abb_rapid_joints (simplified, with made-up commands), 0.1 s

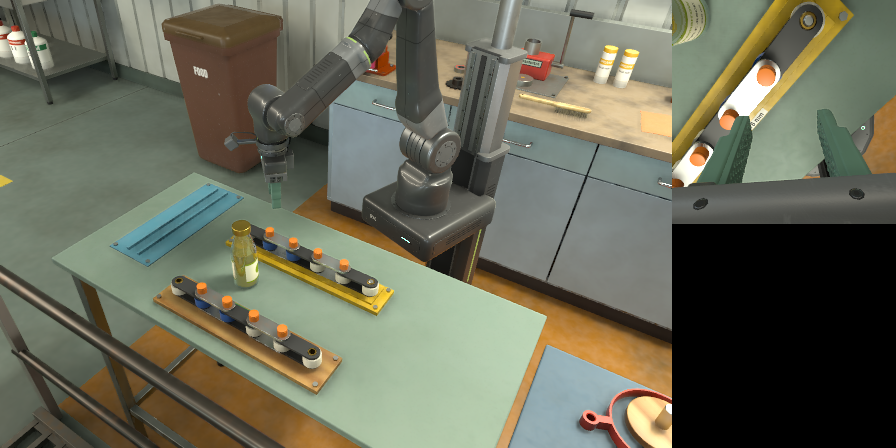R joints 5 26 96 0 59 22, 478 -100 1015, 0 0 -100, -45 -89 0, 50. Torso joints 478. Base. Camera 1015 736 1689, -52 -60 -61, -77 64 3
MoveAbsJ [4.8,25.6,95.5,0.0,58.8,22.1], v10, fine, tool0;
g_MoveTo 49.7;
Set_torso [478.2];
Set_base [0.0,0.0,0.0];

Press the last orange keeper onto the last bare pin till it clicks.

MoveAbsJ [6.0,21.7,96.4,0.0,61.9,20.9], v300, fine, tool0;
Set_base [-0.1,0.1,0.0];
